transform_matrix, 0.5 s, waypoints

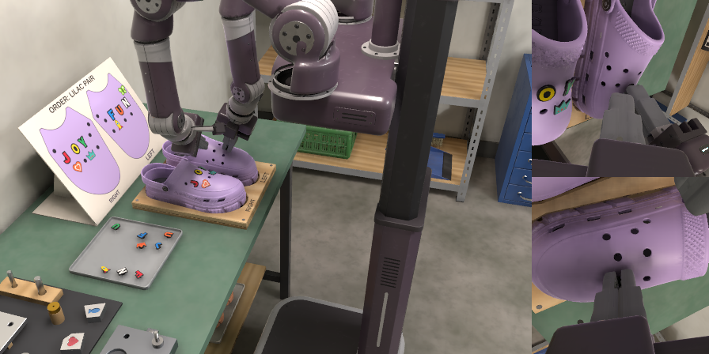R 325 -54 115, 35 -20 -91, 94 4 35, 4. L 359 39 166, 1 -71 -71, 3 -71 71, 0. Base. Camera -174 1099 903, 26 -77 -58, -95 -31 -1
right matrix: 0.033 0.937 0.348 0.325 0.978 0.042 -0.205 -0.054 -0.206 0.347 -0.915 0.115; gripper: 0.004
left matrix: 1.000 0.027 0.011 0.359 0.027 -0.708 -0.706 0.039 -0.011 0.706 -0.709 0.166; gripper: 0.000
base: 0.000 0.000 0.000

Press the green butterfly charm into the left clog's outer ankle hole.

right matrix: 0.057 0.915 0.400 0.335 0.979 0.028 -0.203 -0.061 -0.197 0.403 -0.894 0.115; gripper: 0.007
left matrix: 1.000 0.020 0.009 0.359 0.020 -0.711 -0.703 0.039 -0.008 0.703 -0.711 0.166
